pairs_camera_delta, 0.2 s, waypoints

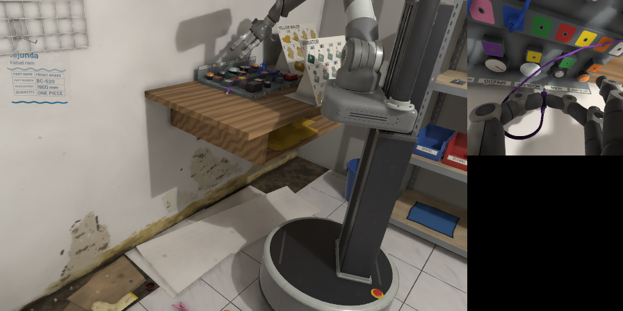R 60 -538 1792, -61 59 53, -43 31 -84, 3, tips 0 -16 160, 30 94 177, 0 10 161, -30 94 177. Base. Camera 1351, 7 -89 -45

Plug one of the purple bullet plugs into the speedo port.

position x=+28 y=+1 z=+54 rotation rx=+0.2 ry=+5.2 rz=+1.0 grip=-3 thumb thumb_x=+0 thumb_y=+21 thumb_z=-15 index index_x=+0 index_y=+0 index_z=+0 middle middle_x=+0 middle_y=-31 middle_z=-24 ring ring_x=+0 ring_y=+0 ring_z=+0
